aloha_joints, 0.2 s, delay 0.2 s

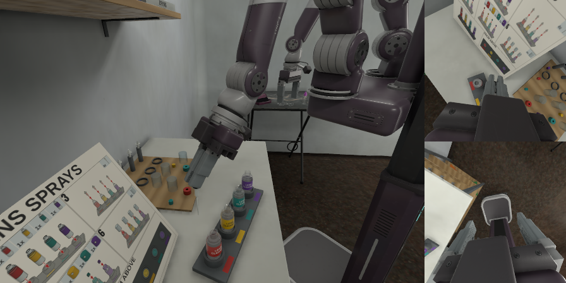R joints -29 17 29 109 0 25 29, 349 -28 1019, 0 0 -100, 0 -100 0, 94. L joints 87 22 31 109 -2 -18 2, 85 644 1022, 4 58 -81, 100 -5 1, 7. Torso joints 812. Base. Camera -230 824 1284, 73 -53 -44, -60 -80 -3
[1.522, 0.382, 0.537, 1.905, -0.036, -0.306, 0.035, 0.07, -0.504, 0.291, 0.508, 1.905, 0.001, 0.439, 0.503, 1.00, 0.812, 0.000, 0.000, 0.000]

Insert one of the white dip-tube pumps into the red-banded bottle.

[1.633, 0.374, 0.541, 1.909, -0.016, -0.305, 0.013, 0.07, -0.504, 0.291, 0.508, 1.905, 0.000, 0.439, 0.504, 1.00, 0.812, 0.000, 0.000, 0.000]
